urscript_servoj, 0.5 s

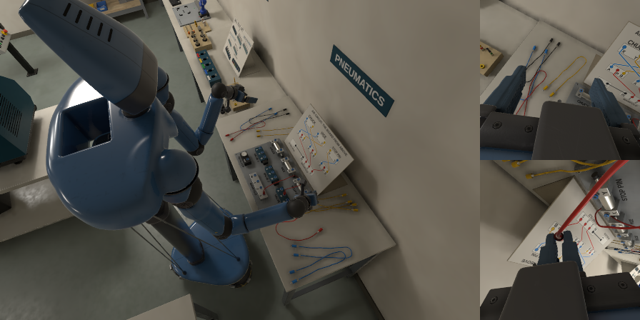R joints 12 4 103 34 -70 99, 593 -205 995, 65 40 -65, -75 48 -46, 12. L joints 20 5 140 0 -95 0, 504 371 1178, 72 26 -64, 34 -94 0, 94. Torso joints 776. Base. Camera 175 -661 2134, 12 56 -82, 93 -34 -10
servoj([0.2083, 0.0685, 1.8029, 0.5872, -1.2287, 1.7289]) # right
rq_move(224) # right
servoj([0.3510, 0.0852, 2.4464, -0.0004, -1.6564, -0.0006]) # left
rq_move(0) # left
set_torso([0.776])
set_base([0.000, 0.000, 0.0000])

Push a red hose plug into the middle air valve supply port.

servoj([0.0869, 0.0614, 1.8424, 0.5187, -1.3073, 1.3042]) # right
rq_move(254) # right
